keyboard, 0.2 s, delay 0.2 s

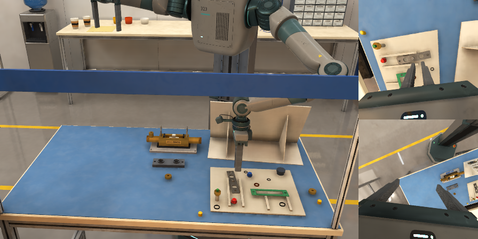R -339 370 1705, 0 100 0, 83 0 -55, 128. L 234 822 1201, -1 99 -13, 7 13 99, 20. Base. Camera 889, 0 45 89, 100 0 0

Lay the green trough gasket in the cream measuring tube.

L> d34 f6 s30 k1
